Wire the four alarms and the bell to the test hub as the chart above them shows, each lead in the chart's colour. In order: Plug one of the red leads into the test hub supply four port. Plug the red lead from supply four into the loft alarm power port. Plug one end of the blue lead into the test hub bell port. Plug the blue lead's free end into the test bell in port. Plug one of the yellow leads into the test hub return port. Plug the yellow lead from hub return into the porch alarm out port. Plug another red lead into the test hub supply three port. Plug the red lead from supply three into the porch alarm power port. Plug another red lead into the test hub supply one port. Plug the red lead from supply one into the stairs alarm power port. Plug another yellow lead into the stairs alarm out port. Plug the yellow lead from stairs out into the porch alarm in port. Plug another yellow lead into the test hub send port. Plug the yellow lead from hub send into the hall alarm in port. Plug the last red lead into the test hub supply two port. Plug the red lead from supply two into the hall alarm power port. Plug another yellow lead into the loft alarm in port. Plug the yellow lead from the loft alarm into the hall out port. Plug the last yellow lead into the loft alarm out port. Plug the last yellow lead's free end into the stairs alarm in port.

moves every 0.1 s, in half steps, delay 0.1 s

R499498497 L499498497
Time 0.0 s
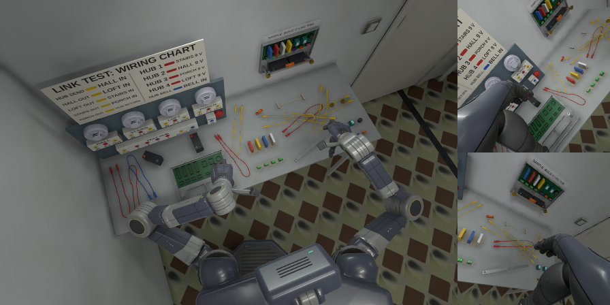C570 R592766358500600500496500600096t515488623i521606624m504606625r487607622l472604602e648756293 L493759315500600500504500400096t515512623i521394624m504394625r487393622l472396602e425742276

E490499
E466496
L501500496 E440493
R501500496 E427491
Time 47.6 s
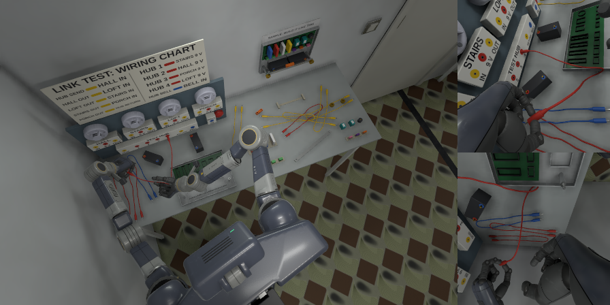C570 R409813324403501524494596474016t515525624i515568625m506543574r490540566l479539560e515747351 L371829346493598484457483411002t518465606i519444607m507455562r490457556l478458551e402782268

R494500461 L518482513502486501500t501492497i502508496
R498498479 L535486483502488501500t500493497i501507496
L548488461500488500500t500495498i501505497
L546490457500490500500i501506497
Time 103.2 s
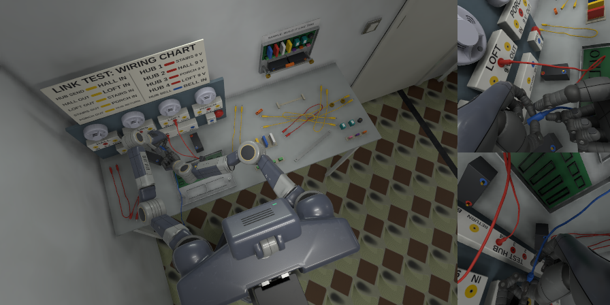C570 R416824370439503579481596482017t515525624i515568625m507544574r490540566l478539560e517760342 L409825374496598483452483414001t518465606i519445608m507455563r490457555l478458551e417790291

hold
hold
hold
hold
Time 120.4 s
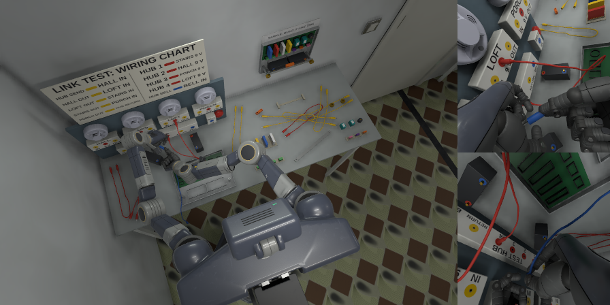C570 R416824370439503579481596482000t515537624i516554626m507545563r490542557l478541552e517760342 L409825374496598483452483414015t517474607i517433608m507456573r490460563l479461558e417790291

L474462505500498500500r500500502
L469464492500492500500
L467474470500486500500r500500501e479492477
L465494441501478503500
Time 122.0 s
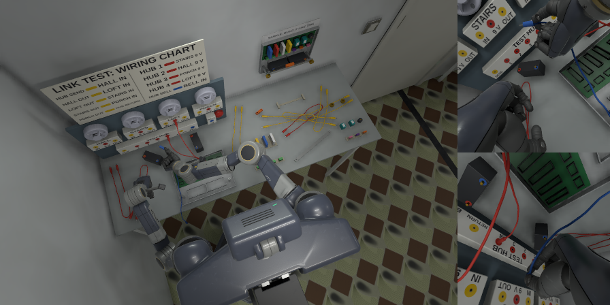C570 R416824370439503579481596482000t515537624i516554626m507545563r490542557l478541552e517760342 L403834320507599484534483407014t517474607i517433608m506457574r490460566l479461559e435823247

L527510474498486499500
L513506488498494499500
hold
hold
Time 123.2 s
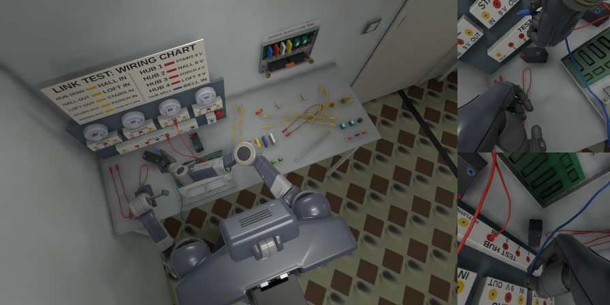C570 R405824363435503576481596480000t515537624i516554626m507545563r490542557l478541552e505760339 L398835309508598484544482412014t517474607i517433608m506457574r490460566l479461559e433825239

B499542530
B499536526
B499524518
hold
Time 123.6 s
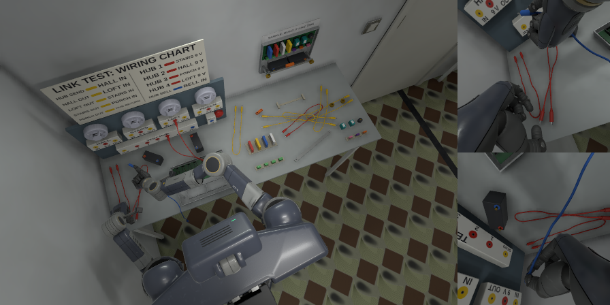C570 R378824345430503571484597480000t515537624i516554626m507545563r490542557l478541552e484760331 L375837291511598485551482416014t517474607i517433608m506457574r490460566l479461559e420825226

hold
hold
hold
hold
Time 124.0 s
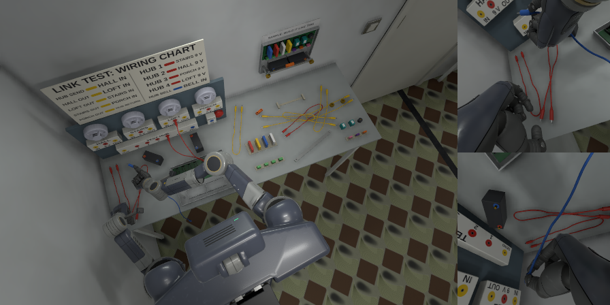C570 R382823347430503571482596479000t515537624i516554626m507545563r490542557l478541552e484759331 L379835293509598485550482416014t517474607i517433608m506457574r490460566l479461559e420825226

hold
hold
hold
hold
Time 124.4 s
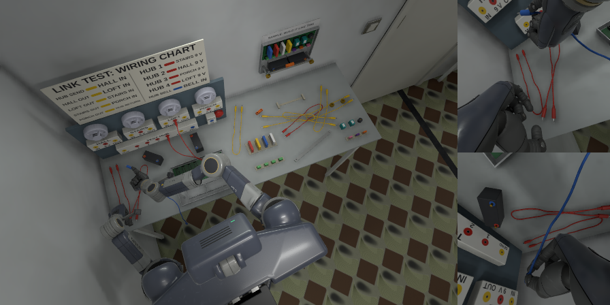C570 R379824345429503571483596479000t515537624i516554626m507545563r490542557l478541552e484760331 L377836292510598485551482416014t517474607i517433608m506457574r490460566l479461559e420825226

hold
hold
hold
hold
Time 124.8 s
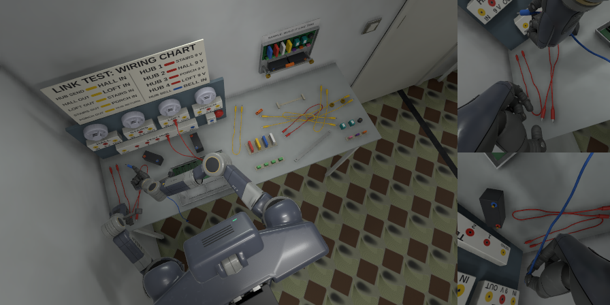C570 R380824346429503571483596479000t515537624i516554626m507545563r490542557l478541552e484760331 L377836292510598485551482416014t517474607i517433608m506457574r490460566l479461559e420825226

hold
hold
hold
R501488503501498503500
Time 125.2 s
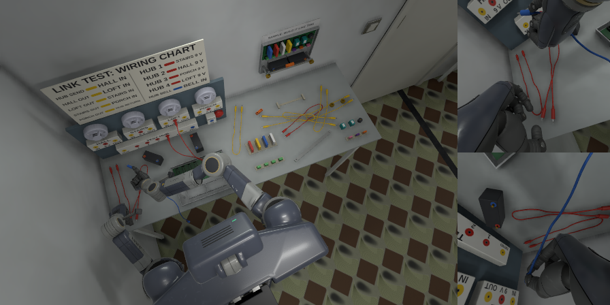C570 R380824346430503571483596479000t515537624i516554626m507545563r490542557l478541552e484760331 L377836292510598485551482416014t517474607i517433608m506457574r490460566l479461559e420825226

R496474507504494505500
R492452514507490508500
R489434521508488511500
R486426522510486512500 L503498499
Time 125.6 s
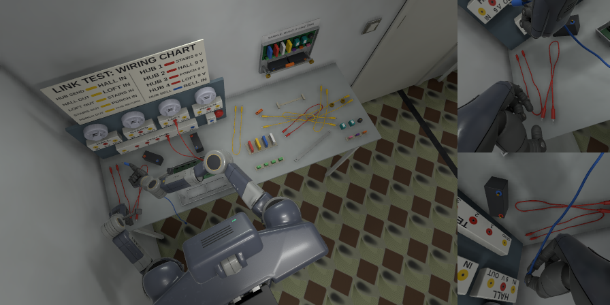C570 R377814349425496566479596482000t515537624i516554626m507545563r490542557l478541552e486756334 L377836292510598485551482416014t517474607i517433608m506457574r490460566l479461559e420825226

R485422524511484513500
R484420526510482515500e521464516
R484420526510482515500
R483420523510484515500
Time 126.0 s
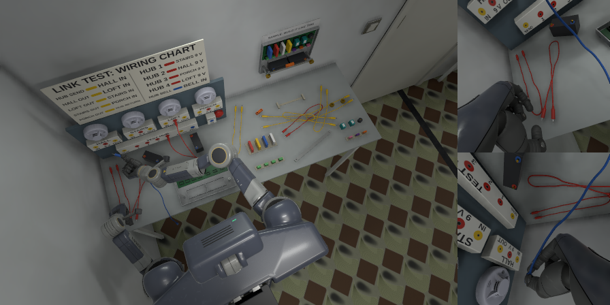C570 R374799353419485557472595486000t515537624i516554626m507545563r490542557l478541552e490750337 L377836292510598485551482416014t517474607i517433608m506457574r490460566l479461559e420825226

R485422524511484513500
R486426522510486512500
R491432518506488510500
R494442511503492506500
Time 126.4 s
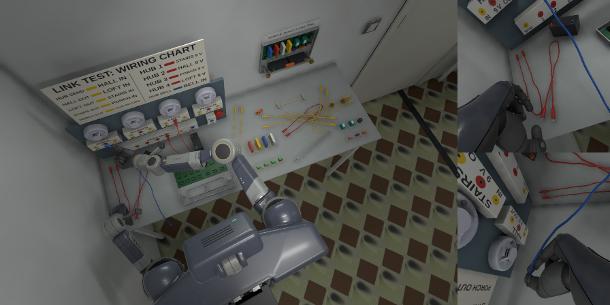C570 R369780358415473545464593489000t515537624i516554626m507545563r490542557l478541552e494743339 L377836292510598485551482416014t517474607i517433608m506457574r490460566l479461559e420825226

R499450506
R499452502502500501500
R500454500
R502456501
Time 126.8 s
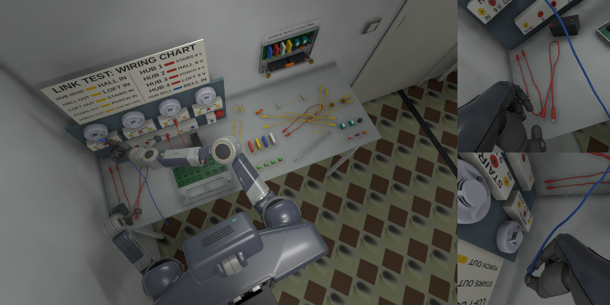C570 R368771359415471543463592490000t515537624i516554626m507545563r490542557l478541552e493736337 L377836292510598485551482416014t517474607i517433608m506457574r490460566l479461559e420825226

R504456502e499468486
R502456501e501476489
R502456501e502480492
R502456501e502488496
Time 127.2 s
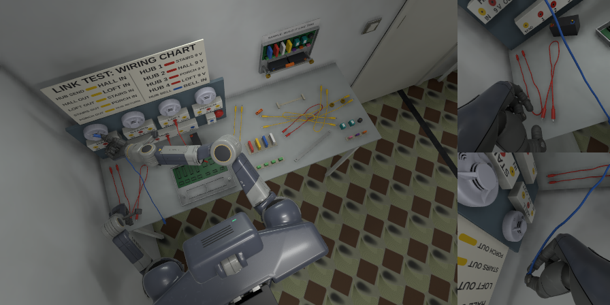C570 R368760360415471544463592490000t515537624i516554626m507545563r490542557l478541552e494727333 L377836292510598485551482416014t517474607i517433608m506457574r490460566l479461559e420825226

R503456499e505496503
R503458499e505504507
R502456501e505508507
R504458502
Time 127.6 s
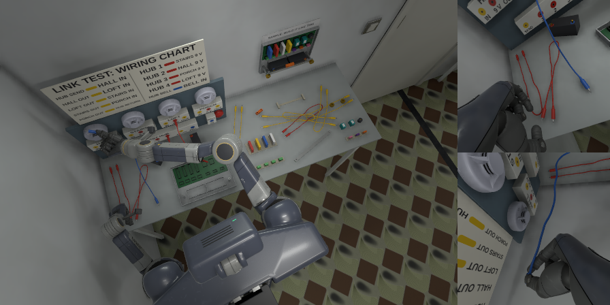C570 R367752360415471544463592490000t515537624i516554626m507545563r490542557l478541552e495727334 L377836292510598485551482416014t517474607i517433608m506457574r490460566l479461559e420825226

R504462502
R502470501
R503480499
R504490497
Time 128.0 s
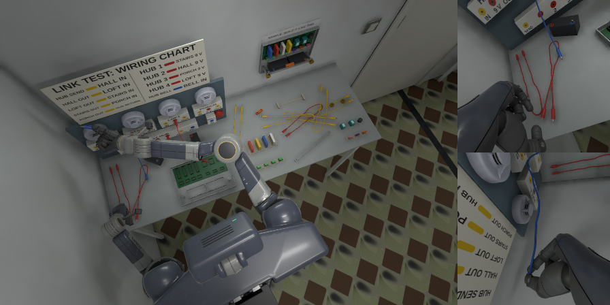C570 R367745361415471544464593490000t515537624i516554626m507545563r490542557l478541552e495727334 L377836292510598485551482416014t517474607i517433608m506457574r490460566l479461559e420825226

hold
hold
hold
hold
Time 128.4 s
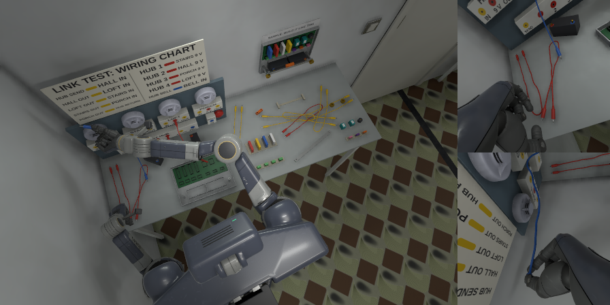C570 R367744361415471544463592490000t515537624i516554626m507545563r490542557l478541552e495727334 L377836292510598485551482416014t517474607i517433608m506457574r490460566l479461559e420825226

R505498496
hold
R505498496
hold
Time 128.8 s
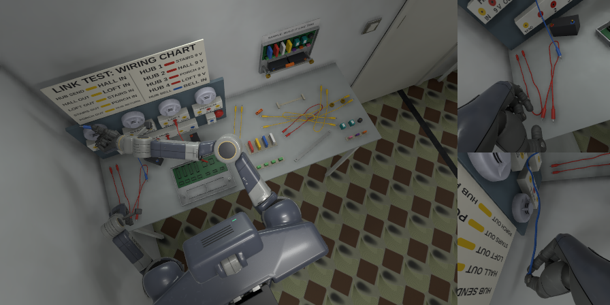C570 R367744361415471544463592490000t515537624i516554626m507545563r490542557l478541552e495726334 L377836292510598485551482416014t517474607i517433608m506457574r490460566l479461559e420825226

hold
hold
R512502499
R520504501
R532506504
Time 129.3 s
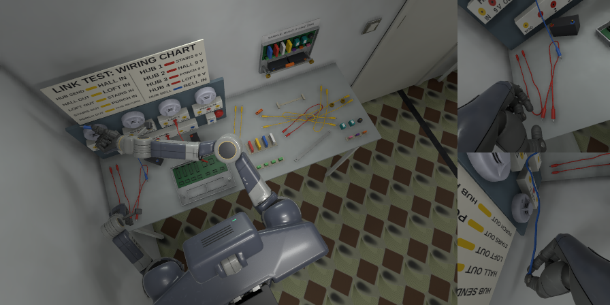C570 R368745361415471544463593490000t515537624i516554626m507545563r490542557l478541552e497725335 L377836292510598485551482416014t517474607i517433608m506457574r490460566l479461559e420825226

R543510505e534500525
R550512508e542508531
R553514508e544512532
R551512507e544516532
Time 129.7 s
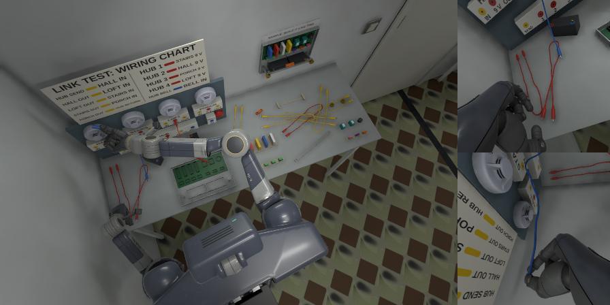C570 R375747362415471544463593490000t515537624i516554626m507545563r490542557l478541552e504725339 L377836292510598485551482416014t517474607i517433608m506457574r490460566l479461559e420825226

R552514505498500499500e545520531
R558518501499502497500e548512525
R563520497497502496500e550502520
R567522493497504494500e553516524
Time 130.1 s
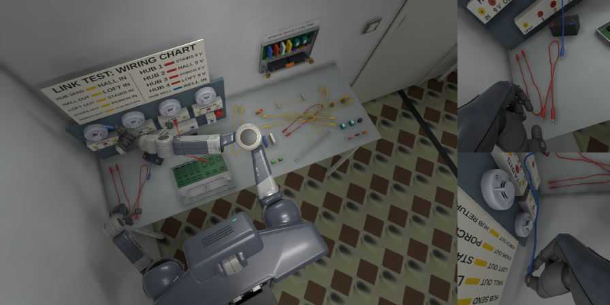C570 R386751364415472544464593489000t515537624i516554626m507545563r490542557l478541552e514728346 L377836292510598485551482416014t517474607i517433608m506457574r490460566l479461559e420825226

R573526491497506494500e555524525
R574528492495506493500
R572528493495506493500
R571528490495504493500
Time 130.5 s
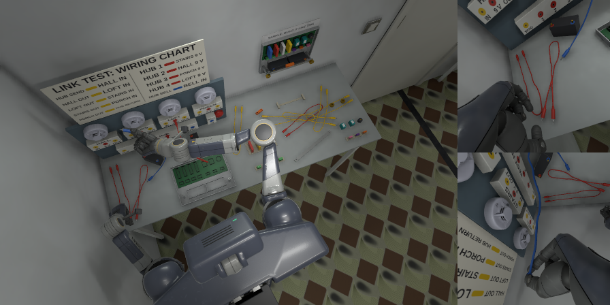C570 R404758362415479549469594487000t515537624i516554626m507545563r490542557l478541552e530730351 L377836292510598485551482416014t517474607i517433608m506457574r490460566l479461559e420825226

R571528490495504493500
R565534496495506493500
R559542500497506494500
R550552504497506494500
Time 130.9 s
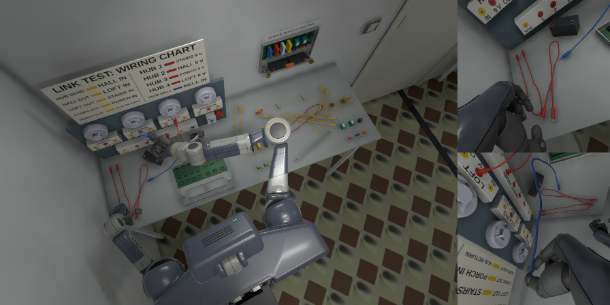C570 R417764361416485552473595485000t515537624i516554626m507545563r490542557l478541552e539730351 L377836292510598485551482416014t517474607i517433608m506457574r490460566l479461559e420825226

R543558509495506493500
R541562513496504491500
R541562513495504493500
R542562511495506493500
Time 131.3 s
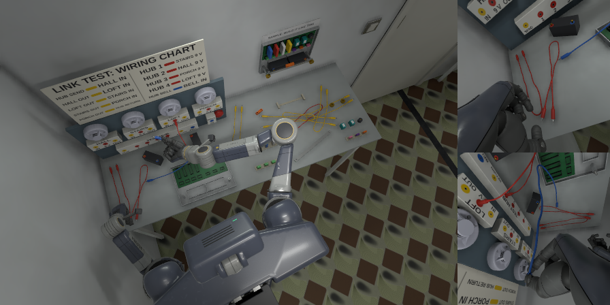C570 R428779364417492556479596483000t515537624i516554626m507545563r490542557l478541552e547738353 L377836292510598485551482416014t517474607i517433608m506457574r490460566l479461559e420825226

R540562510497506494500
R537560511497504494500
R536556510495504493500
R528542508
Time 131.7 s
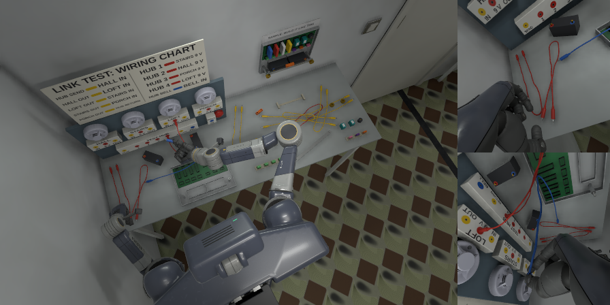C570 R436793367419498559483596480000t515537624i516554626m507545563r490542557l478541552e552745354 L377836292510598485551482416014t517474607i517433608m506457574r490460566l479461559e420825226

R519526503499502497500
R509510500499502497500
hold
hold
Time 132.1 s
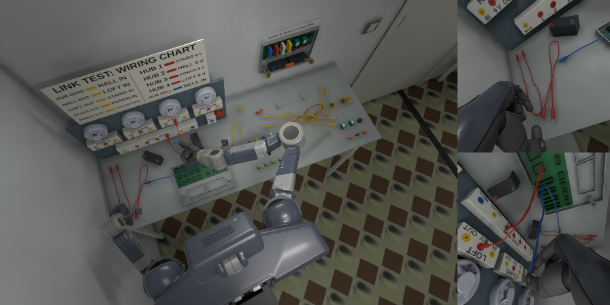C570 R439798368420500560485597479000t515537624i516554626m507545563r490542557l478541552e553747354 L377836292510598485551482416014t517474607i517433608m506457574r490460566l479461559e420825226

hold
hold
hold
R501498498
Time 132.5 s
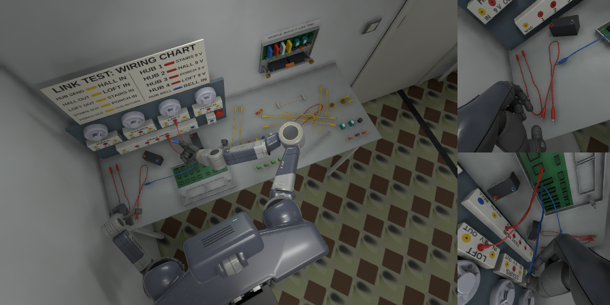C570 R439798368420501560485597479000t515537624i516554626m507545563r490542557l478541552e553746354 L377836292510598485551482416014t517474607i517433608m506457574r490460566l479461559e420825226

R498498499
hold
hold
hold
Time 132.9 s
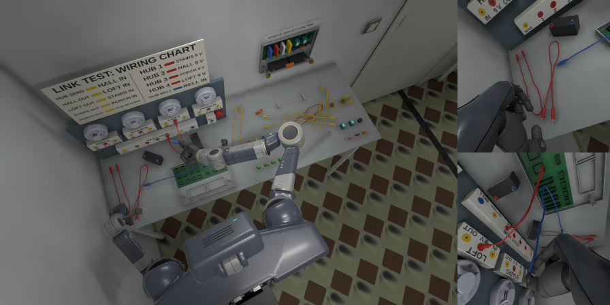C570 R439798368420501560485597479000t515537624i516554626m507545563r490542557l478541552e553746354 L377836292510598485551482416014t517474607i517433608m506457574r490460566l479461559e420825226

hold
hold
R513500500 L507502513502502501500t500498499i500502499
R528500503 L510508532504506502500t500494498i501506498m500500498r500500499l500499499
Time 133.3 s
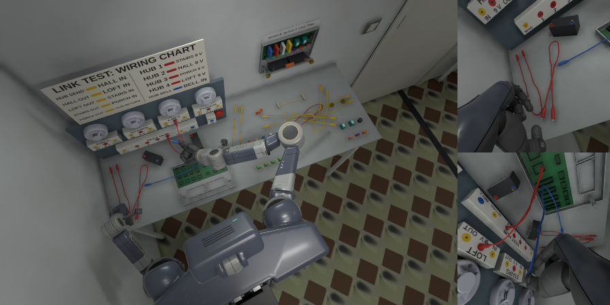C570 R440798368420501560485597479000t515537624i516554626m507545563r490542557l478541552e554746354 L378836293509598485550483415014t517473607i517433608m506457574r490460566l479461559e420825226

R550498513 L518514560505512503500t500498499i500502499m501500500r500500501l500499500
R568498518 L524518583509516505500t501494498i501506498m500500499r500500498l501499499
R576500520 L528522596511518506500t500501500i500501500m500500501r500500501l501500501
R574500519 L529524599512518504500t501496499i501505499m500500499r500500498l500500499
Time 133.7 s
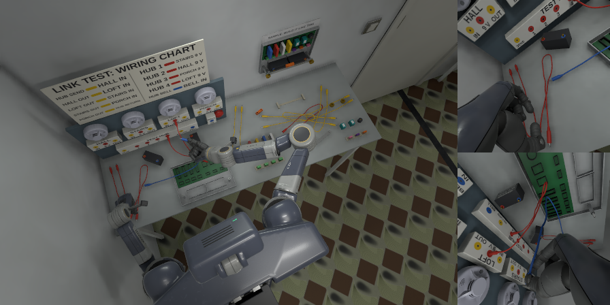C570 R451798371420501560485597479000t515537624i516554626m507545563r490542557l478541552e563744351 L381840308506599489542487410006t518468605i518438606m506457573r490460565l479460559e418825229

R554498513 L529524599512518504500t500503502i500497502m500499502r500500501l500501501
R532498508 L527524598512520507500
R514500503 L524528592512518504500
Re505508498 L519536578510514503500t500501500i499499500e481486531
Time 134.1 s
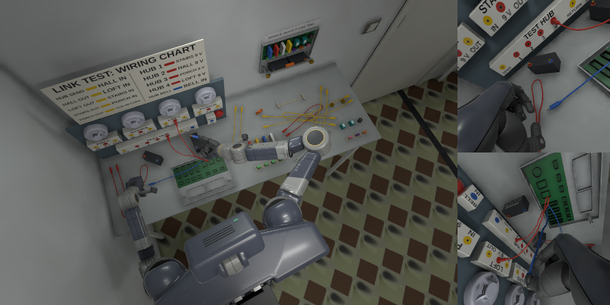C570 R461798374420501560485597479000t515537624i516554626m507545563r490542557l478541552e573739346 L387846330502600496529495404009t518470606i518436608m506456574r490460566l479461560e413822236

L513546552507510504500e493494517
L506554526505506503500e507504504
L505546507
L503530499
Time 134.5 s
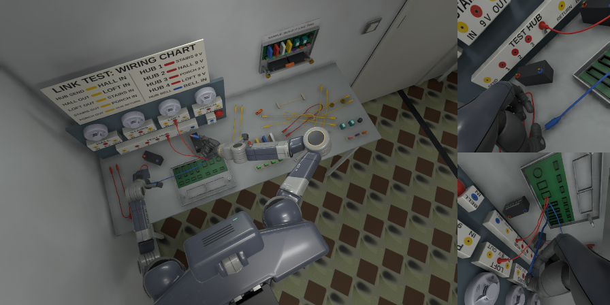C570 R461798374420501560485597479000t515537624i516554626m507545563r490542557l478541552e574740345 L389856340500600499523499403010t518471606i518435608m506456575r490460566l479461560e411821241

L501514498
hold
hold
hold
hold
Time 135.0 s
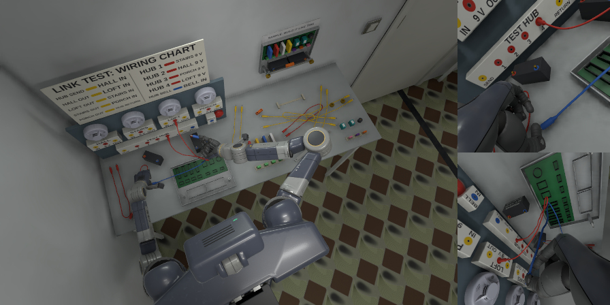C570 R461798374420501560485597479000t515537624i516554626m507545563r490542557l478541552e574740345 L390859341500600500523500403010t518471606i518435608m506456575r490460566l479461560e413822241

hold
L497498496
R500498496 L496498495
hold
hold
